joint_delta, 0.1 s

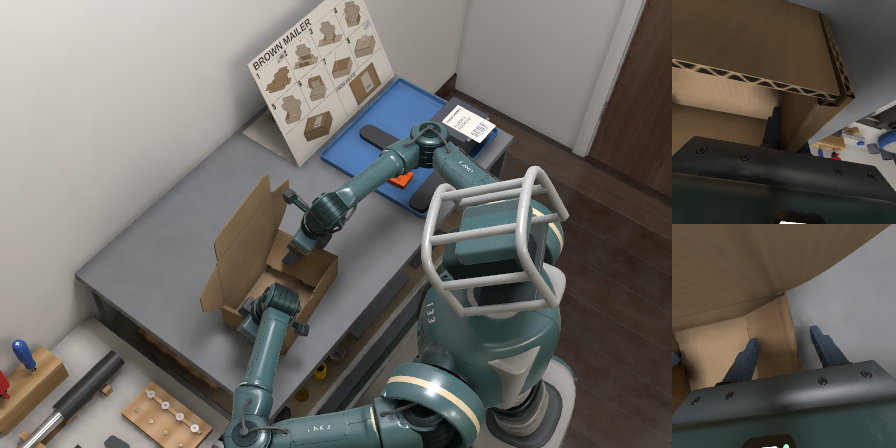R joints 81 33 -83 108 -119 88 -107, 500 -102 64, 40 0 -92, 0 -100 1, 70. L joints 78 36 -87 110 -127 82 -106, 504 117 27, 46 1 -89, 2 100 2, 9. Torso joints 297. Base. Camera -82 859 1666, 27 -53 -80, -88 -47 2

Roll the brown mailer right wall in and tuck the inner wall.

R479510482505460473506500 L499494493493498507498496 B500500500
